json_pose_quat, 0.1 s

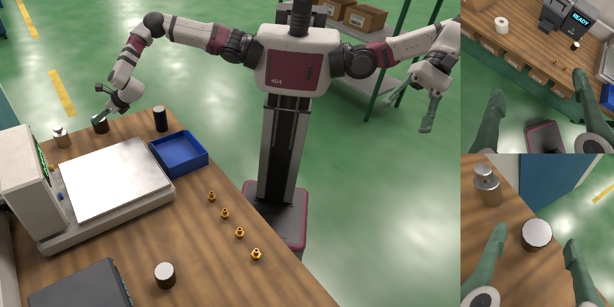R 233 -690 940, -5 -76 -64, -100 7 0, 86. L 438 276 1223, 68 -38 -63, -8 -89 45, 100. Camera 1124 7 1656, -73 -16 -67, -22 98 0
{"right": {"position": [0.233, -0.690, 0.940], "rotation": [0.309, 0.619, -0.662, 0.287], "gripper": 0.086}, "left": {"position": [0.438, 0.276, 1.223], "rotation": [0.228, 0.902, 0.049, 0.362], "gripper": 0.100}}

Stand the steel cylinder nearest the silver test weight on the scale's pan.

{"right": {"position": [0.229, -0.710, 0.918], "rotation": [0.309, 0.619, -0.661, 0.288]}, "left": {"position": [0.437, 0.275, 1.224], "rotation": [0.228, 0.902, 0.049, 0.363]}}
